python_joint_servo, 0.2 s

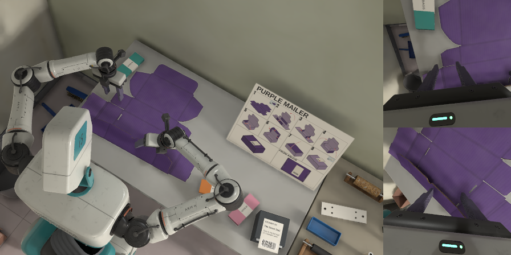R joints 115 42 -118 118 112 -49 34, 393 -63 34, 1 43 -90, 51 -78 -36, 89. L joints 87 37 -76 87 -89 99 52, 510 178 57, -1 -8 -100, 2 -100 8, 56. Torso joints 216. Base. Camera -180 -405 1686, 40 13 -91, 49 -87 9
right.servo_j([2.005, 0.733, -2.060, 2.059, 1.961, -0.852, 0.589])
right.gripper.move(0.089)
left.servo_j([1.521, 0.639, -1.329, 1.519, -1.559, 1.726, 0.901])
left.gripper.move(0.056)
torso.move(0.216)
base.move(0.000, 0.000, 0.000)

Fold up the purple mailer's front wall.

right.servo_j([1.962, 0.734, -2.073, 2.042, 1.952, -0.827, 0.556])
right.gripper.move(0.090)
left.servo_j([1.482, 0.610, -1.348, 1.465, -1.601, 1.674, 0.868])
torso.move(0.215)
